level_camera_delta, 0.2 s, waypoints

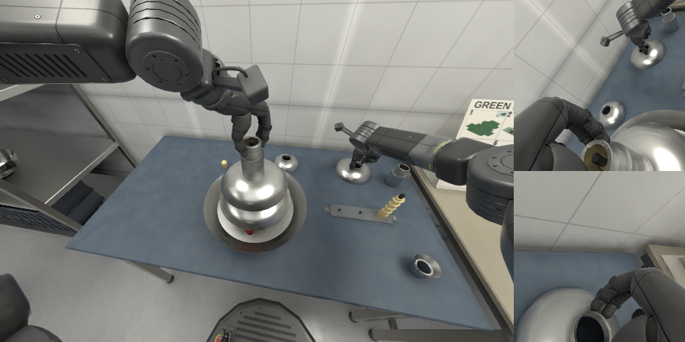R 403 511 506, 2 100 2, 81 -2 58, 49, tips 15 14 124, 24 78 125, 6 78 125, -10 40 66, -22 39 59. L -16 234 291, 0 100 0, -64 0 -77, 34, tips 15 -22 124, 23 -70 126, 6 -71 125, -10 -43 56, -22 -41 51. Base. Head 10 39. Camera 560, -2 73 68, 100 2 0

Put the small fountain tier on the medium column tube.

R500503499500500501495t500501501i500495500m500494500r500500500l500500499 L500499500499500500505t500503500i500497500m500497500r500501500l500500500 B500500500
